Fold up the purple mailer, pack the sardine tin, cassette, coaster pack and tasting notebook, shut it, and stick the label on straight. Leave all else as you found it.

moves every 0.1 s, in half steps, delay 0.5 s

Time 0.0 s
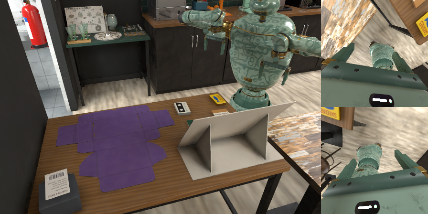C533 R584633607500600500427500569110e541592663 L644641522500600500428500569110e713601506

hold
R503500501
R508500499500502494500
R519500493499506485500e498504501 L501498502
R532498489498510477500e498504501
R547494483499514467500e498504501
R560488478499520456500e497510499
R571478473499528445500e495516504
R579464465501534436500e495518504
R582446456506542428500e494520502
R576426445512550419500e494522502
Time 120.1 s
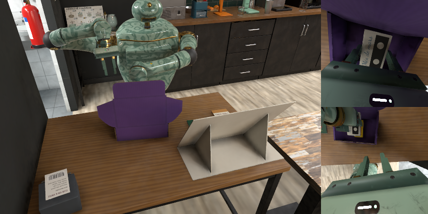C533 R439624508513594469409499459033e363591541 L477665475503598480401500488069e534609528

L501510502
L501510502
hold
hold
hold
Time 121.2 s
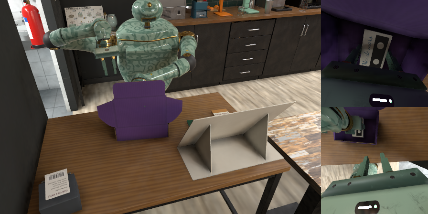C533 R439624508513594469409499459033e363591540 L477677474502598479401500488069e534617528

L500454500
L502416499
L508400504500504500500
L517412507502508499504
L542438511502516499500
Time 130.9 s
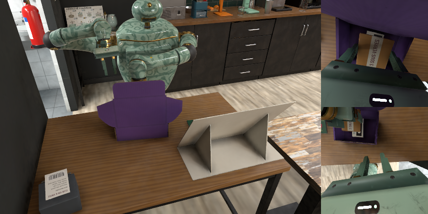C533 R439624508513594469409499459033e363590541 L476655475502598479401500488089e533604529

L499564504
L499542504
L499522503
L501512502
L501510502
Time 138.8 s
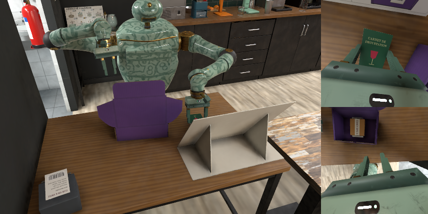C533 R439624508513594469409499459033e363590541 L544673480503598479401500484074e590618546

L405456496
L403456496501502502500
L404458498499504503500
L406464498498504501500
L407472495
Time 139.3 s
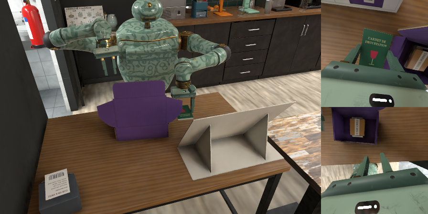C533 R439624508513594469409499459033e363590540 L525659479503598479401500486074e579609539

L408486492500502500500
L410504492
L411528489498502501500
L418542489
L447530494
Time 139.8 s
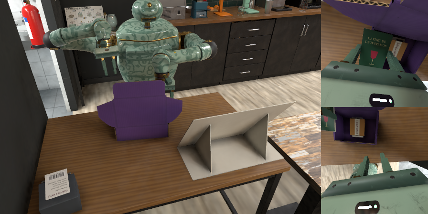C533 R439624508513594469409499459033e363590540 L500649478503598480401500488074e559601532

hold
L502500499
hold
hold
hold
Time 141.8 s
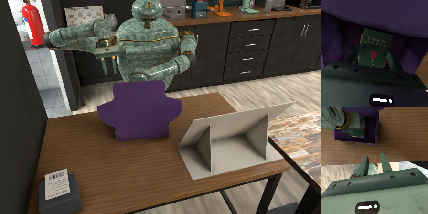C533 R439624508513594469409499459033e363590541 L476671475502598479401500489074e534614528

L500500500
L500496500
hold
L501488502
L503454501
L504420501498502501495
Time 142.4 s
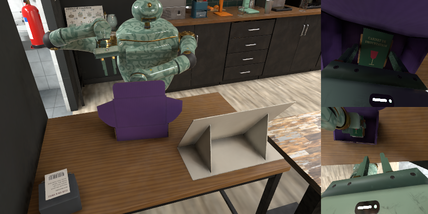C533 R439624508513594469409499459033e363591540 L476671475502598479401500489090e534614528

L513416502497508503500
L525434504494516506486
L539454507491524510500
L548466508489528510492
L550474510487530511500
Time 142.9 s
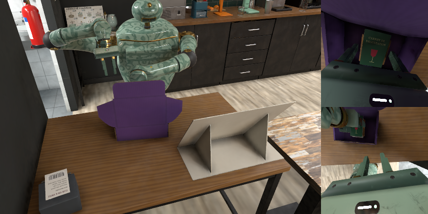C533 R439624508513594469409499459033e363591541 L477665475502598479401500489090e534612528

L550476510487532511491
L550476510487534511500
L550476510487532511491
L550476510487532511500
L551476512487532511492
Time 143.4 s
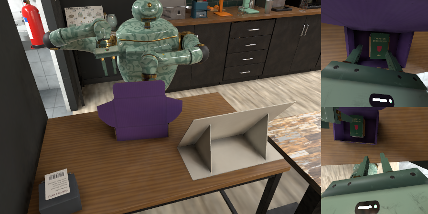C533 R439624508513594469409499459033e363591541 L485651476491596472401493509068e549605529

L551476512488532513500
L551476512488532513491
L549476512487532511500
L549476512487532511492
L549478512487532511500
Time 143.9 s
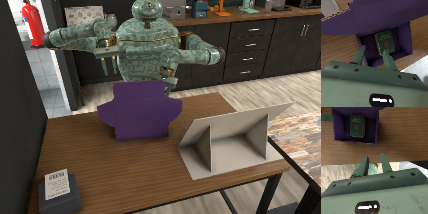C533 R439624508513594469409499459033e363591541 L498644479472590466409486539042e571611535

L548478510485532512491
L547482507485532512500
L546486505487532511495
L543492502487532511500
L540496499487532511500
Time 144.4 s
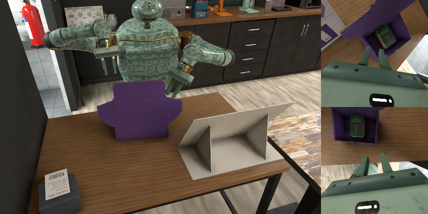C533 R439624508513594469409499459033e363591541 L512638482452581466426484566025e587618544

L536502494487534511500
L533508486487534511500
L529516479487532511500
L525522476487532511500
L525526474485532512500
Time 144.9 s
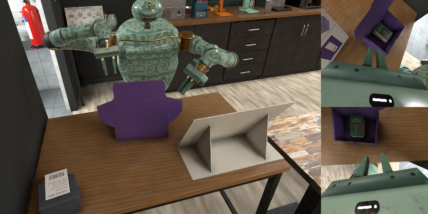C533 R439624508513594469409499459033e363591541 L524634483435571473450487586011e595624553

L523526475487530511500
L514516485492518507500
hold
hold
hold
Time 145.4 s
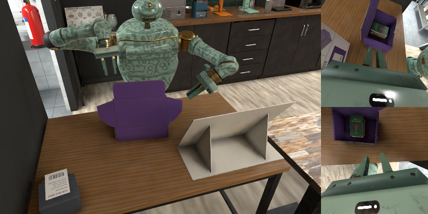C533 R439624508513594469409499459033e363591541 L532638478422561487480495598011e593630551

hold
R501500496
R504504482500502500500e506510487
R508512463500506500500e518520472
R514522444498510501500e526532459 Le499500498
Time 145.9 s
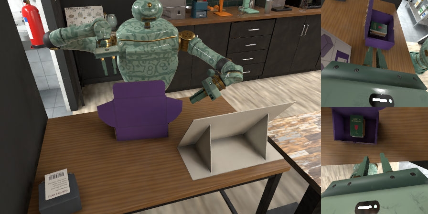C533 R439624508513594469409499459033e363590541 L534641475418557493491499600011e588631548

R518532430498514501500e538544451
R519544423500516500500e543560447
R517558424502520499500e544570450
R516570426504522501500e542576457
R513576436504522501500e543580466
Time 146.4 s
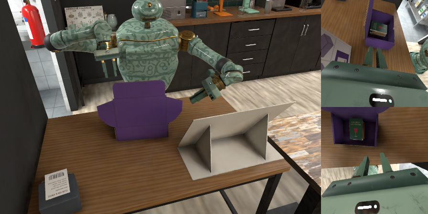C533 R440626502512594469408499462033e365592538 L534641475418557493491499600011e588631548

R507576449504520501500e539580473
R504570463504518501500e529570485
R502554476504514501500e521552493
R500530489e512530498
R499512498500502500500
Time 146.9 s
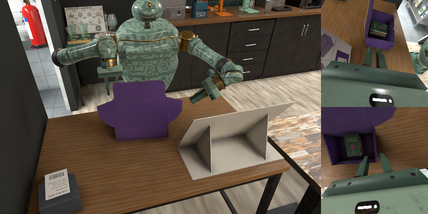C533 R445640483507595470403500477033e375608525 L534641475418557493491499600011e588631548

hold
hold
R501504502500500500503
R499530504
R498562507500500500505
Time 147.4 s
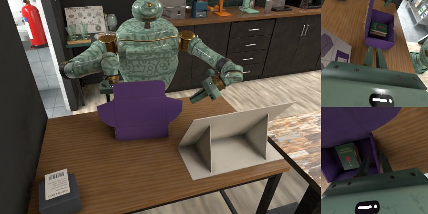C533 R446654475503596474401500489033e383623521 L534641475418557493491499600011e588631548

R496578508
R496576508
R498546507500500500500
R499516504
hold
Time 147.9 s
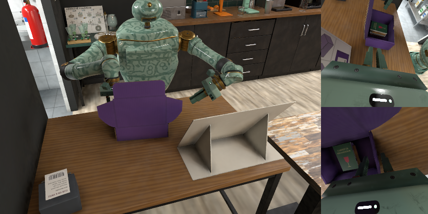C533 R446659476503596474401500489039e382625521 L534641475418557493491499600011e588631548

R500498500500500500482
R500498500
hold
hold
R501498502500500500485
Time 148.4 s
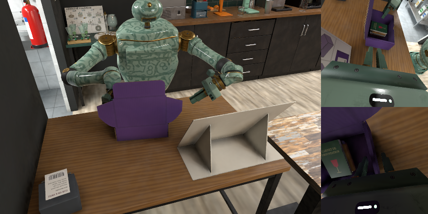C533 R445671477503596474401500489039e381634524 L534641475418557493491499600011e588631548

hold
hold
hold
hold
R498498501500500500504
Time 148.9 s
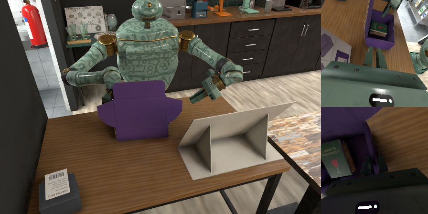C533 R445671477503597474401500489010e381634524 L534641475418557493491499600011e588631548

R499498504
R500498523
R503498545e489502506
R505500556501500502500
R503500556
R503500556500500500500
R504500558
R504500558500500500500
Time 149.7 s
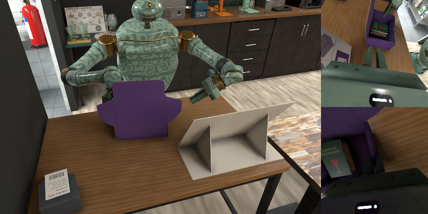C533 R445671480503596474401500490009e380634525 L534641475418557493491499600011e588631548

R504500552
R503508533
R503514514
R499516504 L500500500
R499516504502500499500
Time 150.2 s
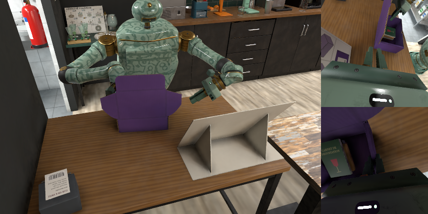C533 R446671495502596474400500491009e377633527 L534641475418557493491499600011e588632548

hold
hold
L470498500497502499500
L441496502496502499500
L429496504494502500500
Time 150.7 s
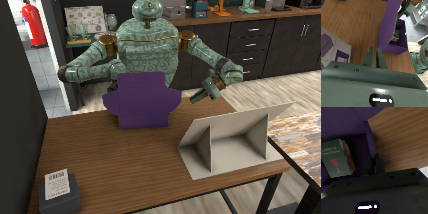C533 R447671500502596473400500491010e375632527 L534641475418557493491499600011e588632548

L439496509494500500500
L461498522496492501500
L481498536498486501518
L494498543500480500500
L491498541501478502540
L477498531501486502538
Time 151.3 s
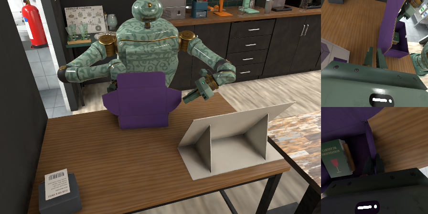C533 R447671500503596473400500491009e375632527 L525641476418557492492502600011e586633546

L461498520500498500517
L446500511500508500500
L445500507501510502496
L446500502500510500500
L447498500500512500483
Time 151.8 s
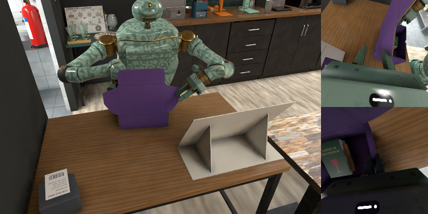C533 R447671500503596473400500491010e375632527 L519641484420557480478503598057e593638554

L453498498500512500500
R499514503503500501500 L460500495500510500481
L474500492500506500500
L484500491500504500482
L490500491500504500500
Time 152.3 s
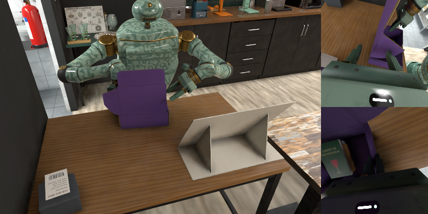C533 R447671500503596473400500491009e375632527 L508641487420557483482503598070e589639551

L494500489500502500490
L494500489500502500481
L494500489500502500500
hold
hold
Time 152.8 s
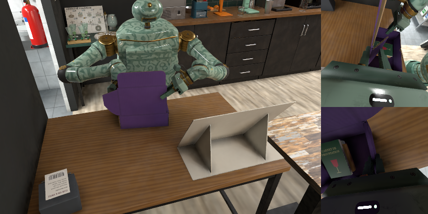C533 R447671500503596473400500491009e375632527 L499641486418557490490503599019e582639546

hold
R496506501502502499524
R494494500
R493456498
R493428498499494498497
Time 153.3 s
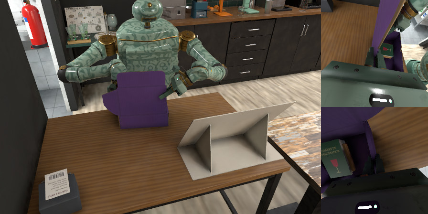C533 R447671500502596473400500491009e375632527 L498640484418557493493503600007e580638544

R486438496500482494500e477482513
R477464495500472489500
R470482494500468487500
R470486494497466486495
R470488494497464486500
